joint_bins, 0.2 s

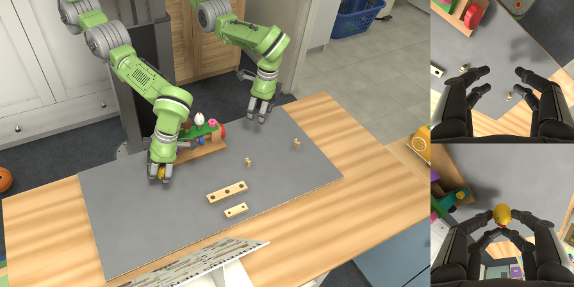R joints -13 9 66 20 31 -126 70, 560 -143 106, -6 -25 -97, 97 -24 1, 26, tips 18 -21 147, 18 21 147, -18 4 146, -18 -8 146. L joints 5 -19 78 49 53 -139 -4, 490 232 129, 0 0 -100, -61 79 0, 43, tips 18 29 147, 18 -30 147, -18 -29 147, -18 30 147. Torso joints 748. Base. Camera 1131 -249 869, -59 30 -75, 43 90 2

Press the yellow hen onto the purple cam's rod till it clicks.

115 89 166 145 136 112 111 23 128 128 128 128 128 128 128 128 128 128 128 128 128 129 128 128 128 128 128 87 128 128 128 128 128 128 128 128 128 128 128 128 128 128 128 128
